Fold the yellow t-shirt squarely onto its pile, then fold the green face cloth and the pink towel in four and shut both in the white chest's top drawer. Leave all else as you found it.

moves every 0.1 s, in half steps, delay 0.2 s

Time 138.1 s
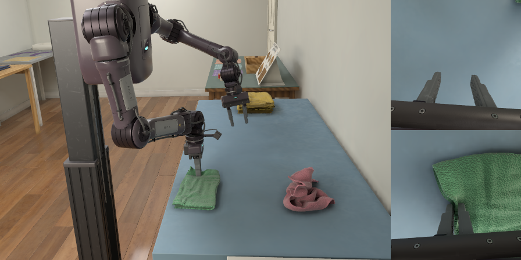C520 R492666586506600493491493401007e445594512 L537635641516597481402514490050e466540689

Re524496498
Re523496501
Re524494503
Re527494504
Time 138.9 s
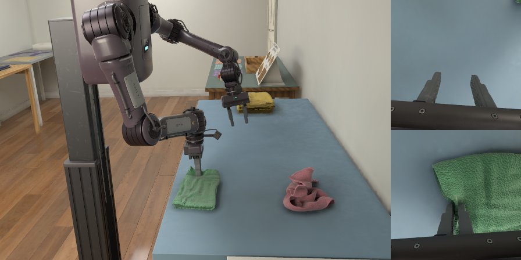C520 R492666586506600492491493401007e451593512 L537635641516597481402514490050e466540689

R498478492
R496476488
R494472485500502500500
R497468481
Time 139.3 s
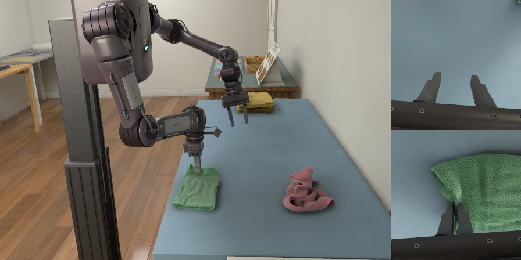C520 R492662585506600493491493401007e448594512 L537635641516597481402514490050e466540689

R495466478502500499500
R492466472506500499500
R492466468511500499500
R494464463515500499500e454502482
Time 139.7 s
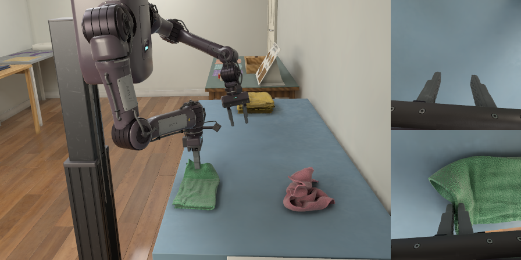C520 R491655581506600494490495401007e441595509 L537635641516597481402514490050e466540689

R493464458515500499500e449500484
R492468455515502499500e440498485
R489470454515502499500
R490472451515500499500
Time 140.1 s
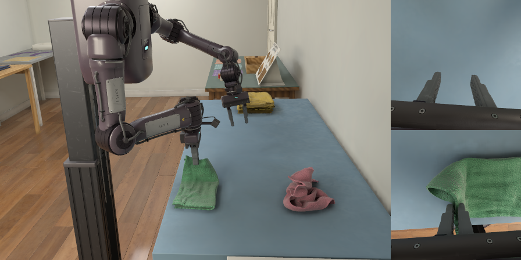C520 R489646571507599507490508401007e429594504 L537635641516597481402514490050e466540689

R491480448515500499500
R490488447515500499500
R490498447515500499500
R490506447515502499500
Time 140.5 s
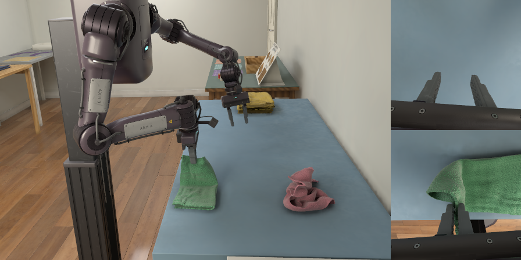C520 R487642562508598517490518402006e413591504 L537635641516597481402514490050e466540689

R491514448515502499500e467488497
R491520453515500499500
R492522455515500499500e486492474
R491524457515500499500e488490461
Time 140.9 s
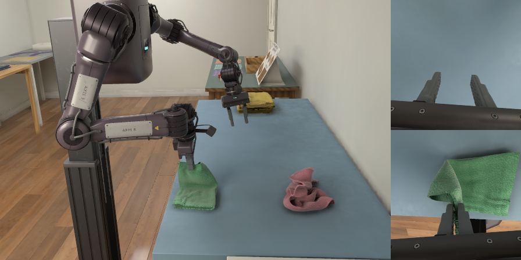C520 R486644550509595529489529405006e404588504 L537635641516597481402514490050e466540689

R491526462515500499500e491490466
R491528466515502499500
R494528472515502499500
R496528475513500500500
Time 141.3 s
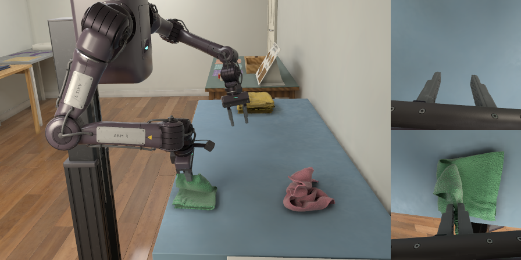C520 R484650541510591541489542410006e401586497 L537635641516597481402514490050e466540689

R496526480512500498500
R496524484512500498500
R495522487511500499500
R497520490511500499500
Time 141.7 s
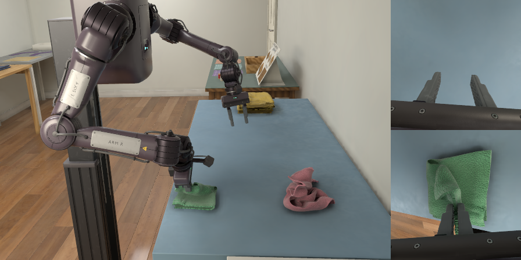C520 R483656536511586550490551414006e401585494 L537635641516597481402514490050e466540689

R497516495509500500500
R498512496509500500500
R498508496
hold
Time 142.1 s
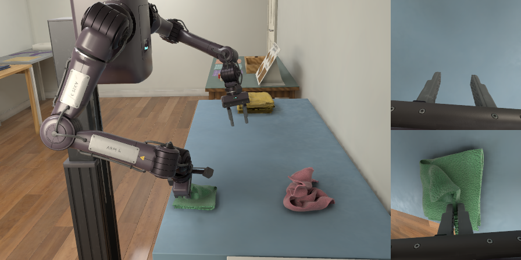C520 R483660535511583555490556418006e402586494 L537635641516597481402514490050e466540689

hold
hold
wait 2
R496500500
R495500498
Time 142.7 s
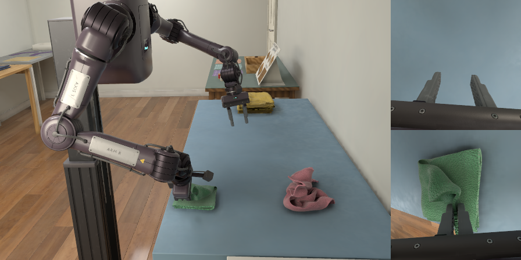C520 R483660535512582556490557419006e402586493 L537635641516597481402514490050e466540689

hold
hold
hold
hold
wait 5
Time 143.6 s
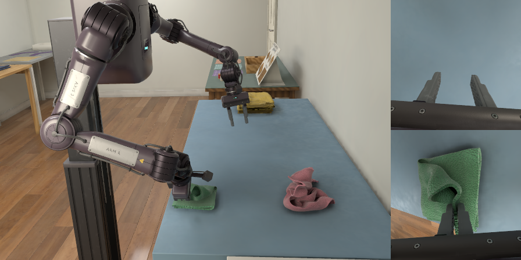C520 R483661535512582556490557419006e402585494 L537635641516597481402514490050e466540689

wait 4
R499496498502500499506
R499494498502500499518
R498494496
R498494496500500500530
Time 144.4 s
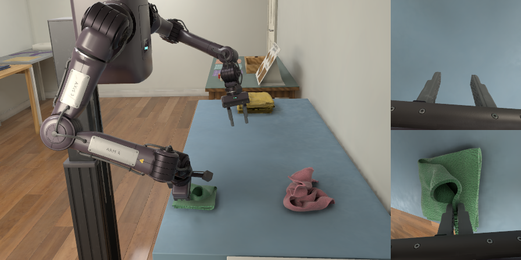C520 R483660535512582557490558419006e402585493 L537635641516597481402514490050e466540689

R498494496
R498496496
R497498495496500502500
R497498490492500502500
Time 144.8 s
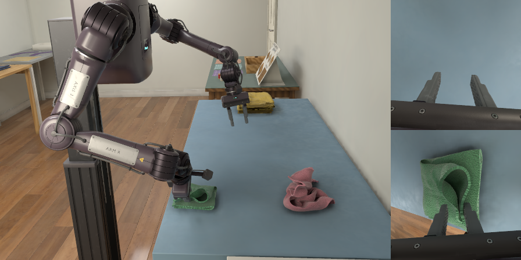C520 R483659534512582556490558419036e402585493 L537635641516597481402514490050e466540689

R497498486491500500500
R496500480491500500503
R496500475491500500500
R495500473489500501500
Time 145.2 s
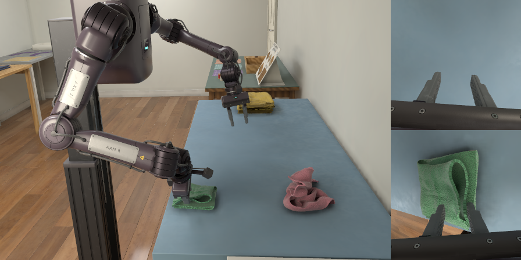C520 R482659531511585551489552415036e401585492 L537635641516597481402514490050e466540689

R495500473489502501500
R497500472491502500505
R497500472491500500500
R497500472491500500500
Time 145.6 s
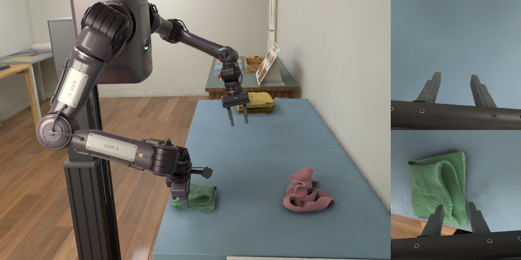C520 R482659526511589545488546412041e400584490 L537635641516597481402514490050e466540689

R496500475489500501500
R498500479489500501500
R500496482489500501500
R498492483489500501500
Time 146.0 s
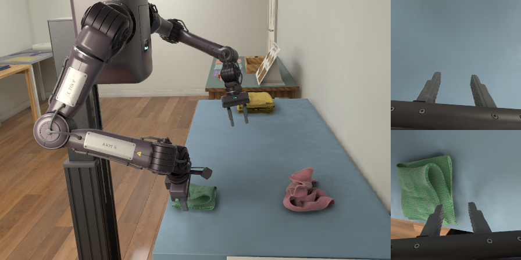C520 R481659520510592537488538408041e400583488 L537635641516597481402514490050e466540689

R499488485489500501500
R499484485488500499500
R500478487488500499500
R500474487489500501500
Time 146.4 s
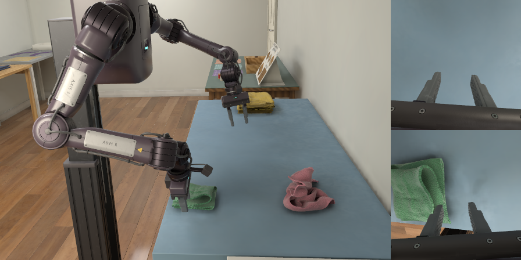C520 R482657517509595530488531406041e400582487 L537635641516597481402514490050e466540689

R501472486489500501500
R502474487489500501500
R501484493e512504489
hold
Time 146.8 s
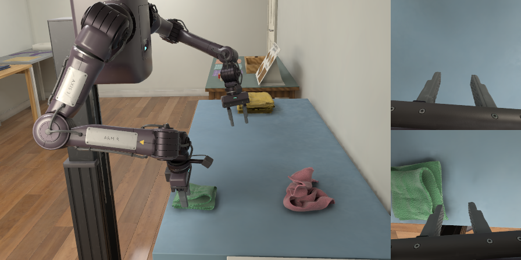C520 R482651515509597522488523403041e401583486 L537635641516597481402514490050e466540689

hold
hold
R504494503494492494500 L501502486498502501500
R510486506486484487500 L507506471498504501500
